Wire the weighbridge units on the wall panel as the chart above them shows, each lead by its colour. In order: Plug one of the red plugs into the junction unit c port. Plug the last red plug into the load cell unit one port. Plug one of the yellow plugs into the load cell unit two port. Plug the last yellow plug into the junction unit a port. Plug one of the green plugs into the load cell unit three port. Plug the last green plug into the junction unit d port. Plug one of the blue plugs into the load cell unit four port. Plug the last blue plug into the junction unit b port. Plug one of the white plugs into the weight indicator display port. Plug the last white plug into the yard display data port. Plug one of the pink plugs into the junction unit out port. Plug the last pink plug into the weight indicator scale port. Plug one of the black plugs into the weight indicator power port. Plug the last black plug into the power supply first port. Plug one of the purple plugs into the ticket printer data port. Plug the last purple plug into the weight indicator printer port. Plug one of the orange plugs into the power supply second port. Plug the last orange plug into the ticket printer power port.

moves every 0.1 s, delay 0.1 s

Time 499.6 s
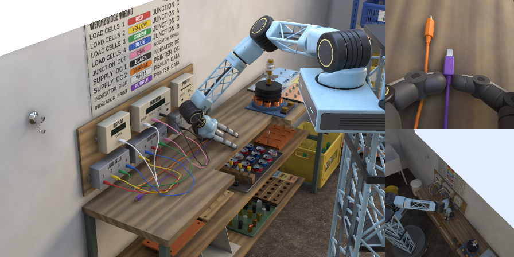C527 R528814830541574553586487451005t500483659i530601674m500512660r470616664e578679800

Rt500518489i500501499m500473482
R500501500t500519488i500498501m500472480
R500500500i500499500r500492506
R501499500i500498501
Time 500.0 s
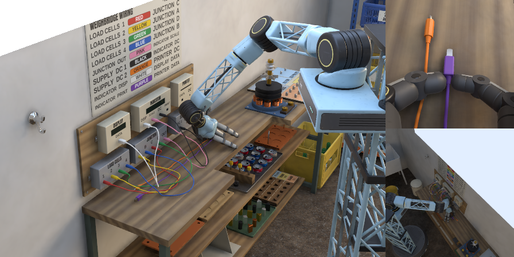C527 R528814830542574553586487451005t500484659i530601674m500512661r470615665e578679800

R501497500
R501493500i500497501
R503485499
R505475499501499501500
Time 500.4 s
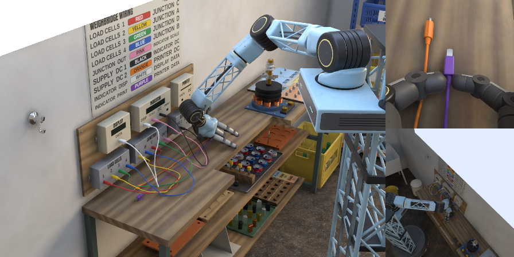C527 R529813830541574553586487451005t500484659i530599675m500512661r470610669e579678801

R509465506501497500500t500516490i500496502m500476484r500499501
R513461513501494500500t500513492i500493503m500480488r500497502e522464511
R517458522502491500500t500512493i500495502m500482489r500498501
R520457527502489500500t500510494m500485491
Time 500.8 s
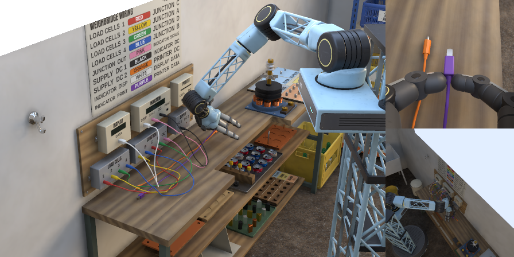C527 R532800832538573556589488455005t500484659i530595677m500512661r470607671e584666804

R520455530502488500500i500501499r500501499
R520456530502488500500t500511493m500483490e534454506
R521455531503489501500t500513492i500502499m500481488e537456504
R521456531503489501500t500514491m500478486r500506496e536456501
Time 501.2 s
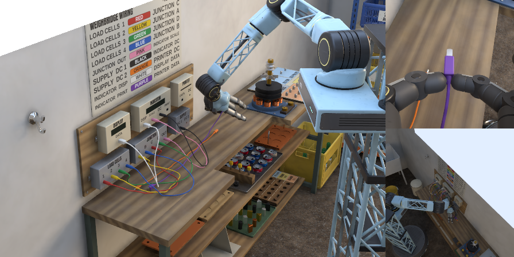C527 R539783843528572564595490470005t500484659i530593677m500512661r470602674e596647808

R521456531503488500500t500516490m500476484e535455498
R520456530503488500500t500513492i500499501m500480488r500504497e536457496
R521456530502488500500m500481488r500504497
R521456531502488501500t500514491i500500501m500478486r500505497
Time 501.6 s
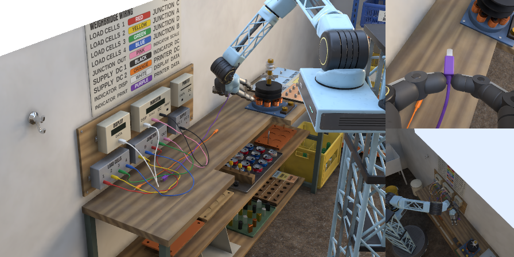C527 R547765856517569571599491486005t500484659i530594677m500512661r470603674e611630807

R521455531503488501500t500516490i500501499m500476484
R521456530503488501500t500518489m500474482e537460486
R521456531503488500500t500516490m500476484e537463485
R521456531502488500500t500518488m500473481e537465483
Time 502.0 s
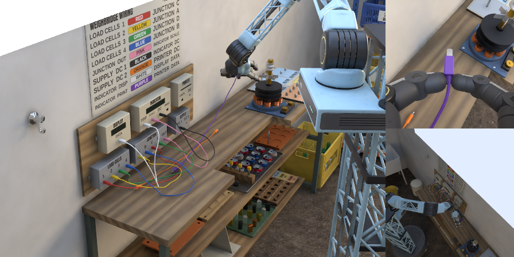C527 R556747868504566575600492502005t500484659i530593677m500512661r470606671e625612803

R521455531503488501500t500519487m500471479e533464481
R521456531503487501500e517458476
R520457530503487501500e503455474
R518460528502489501500e499460475
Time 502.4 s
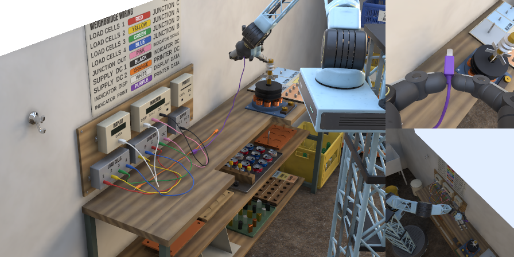C527 R564729881491564577598492519005t500484659i530594676m500512661r470607671e637597795

R515467522502491500500e500471481
R512477517501494500500t500516489i500499501m500475483r500499500e504483488
R506487509t500513492i500495502m500480488r500498501e505493494
R502495503500499500500t500510494i500496502m500484491e503498498
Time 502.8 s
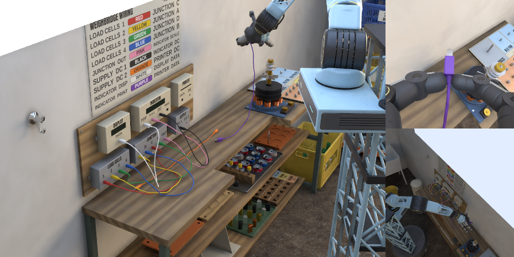C527 R570715890480562576595491531005t500484659i530594676m500512661r470607671e637585787

Ri500499501r500496502e501500500
Ri500502499
hold
R500500500i500502499r500497501
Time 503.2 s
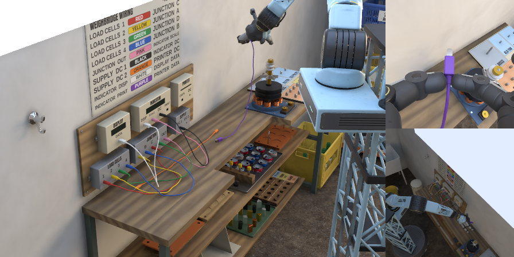C527 R570714891480562576594491532005t500484659i530592678m500512661r470603673e638584787

hold
Rr500497501
Rr500496502
hold
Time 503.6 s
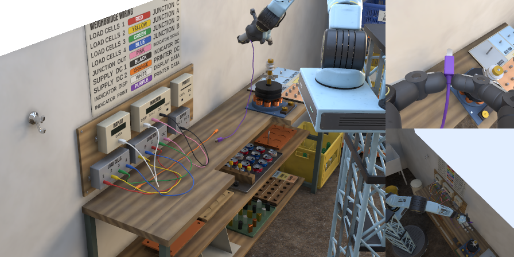C527 R570714891480562576594491532005t500484659i530594676m500512661r470599674e638584787

R497502495502499499500r500496502
R491506488504498495500
R484512478506497491500t500511493m500483490
R477516470509496487500r500499500
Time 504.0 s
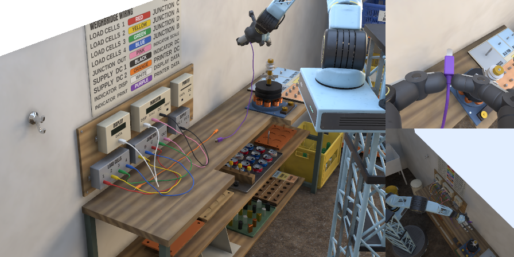C527 R569716889481560578593486534005t500484659i530594676m500512661r470595676e637585787

R473520463511495485500
R472521461512495484500
R472522461512495484500t500513492i500501500m500480488
R472522461512495484500t500515491m500478486
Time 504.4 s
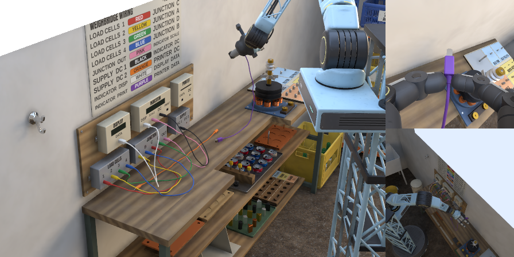C527 R558723874486551585586463536005t500484659i530594677m500512661r470594676e622588790

R472522461512495484500t500516489m500475483e449526509
R472521461512495484500t500518488m500473481e448529508
R473522461512495483500t500519487m500471479e446532506
R473521461512495483500
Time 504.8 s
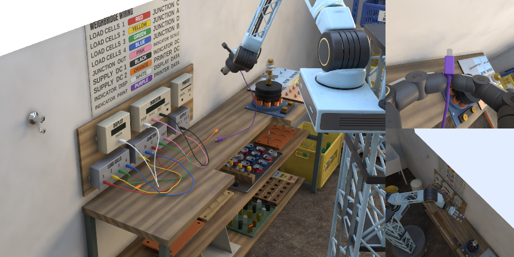C527 R547732859489539592572439534005t500484659i530595676m500512662r470594676e602598794

R473523461512495484500
R473522462512495484500
R473522462512495484500
R473522462512495484500e446542490
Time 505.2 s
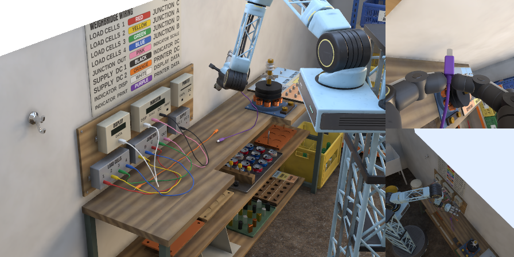C527 R537740844490525596553420527005t500484659i530595676m500512661r470594676e579612793

R474522461512495484500e448543487
R474522462512495484500e449543483
R473521462512495484500t500518488i500499500m500472481
R474522462512495484500m500472480
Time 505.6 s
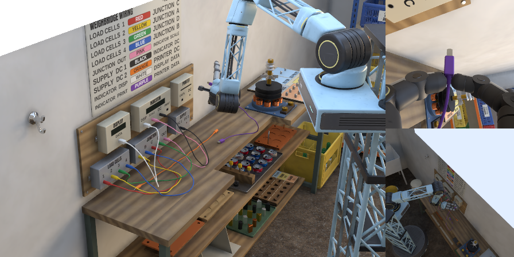C527 R526749828486512598532407516005t500484659i530595676m500512661r470594676e558628788

R473521463512495485500i500499500r500499500
R473522465511495485500t500519487
R471519473510496487500t500520487m500471479e460533466
R470516487507497490500r500501500e460520460
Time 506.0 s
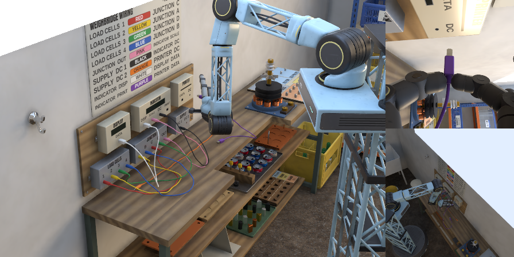C527 R515757813481500598510401502005t500484659i530594677m500512662r470593676e539645776

R471511500504498494500i500501500e464509460
R474506508e476503471
R483504509
R493503506t500518488i500499500m500472480r500499500
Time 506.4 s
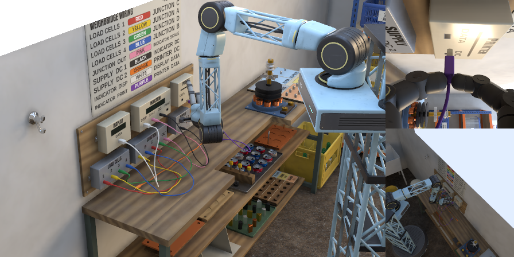C527 R503761813478495597503400496004t500484660i530595676m500512662r470595676e525651761

Rt500519487m500471479
Rt500516489i500498500m500475483r500498501
Rt500513492i500496502m500480488r500496502
Rt500511493i500498501m500483490r500498501
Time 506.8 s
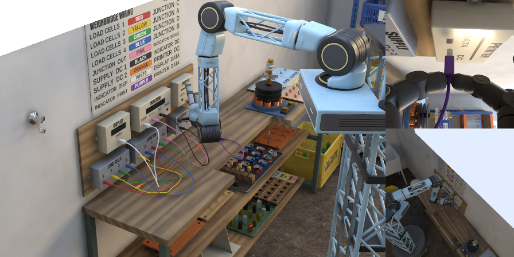C527 R502762814478496597503400496004t500484660i530593677m500512662r470593677e525651761

Ri500500501r500499500
Ri500502499r500502499
hold
hold
